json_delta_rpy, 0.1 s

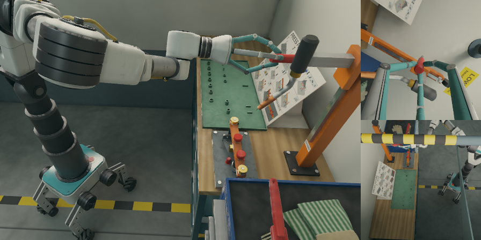R 348 -826 1208, 47 -88 -9, 4 -8 100, 19, tips 0 -20 199, 12 5 198, -14 6 198. Base. Camera -336 -889 1583, 60 34 -72, 51 -86 2

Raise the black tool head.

{"arm": {"position": {"x": 0.0, "y": 0.0, "z": 11.4}}}
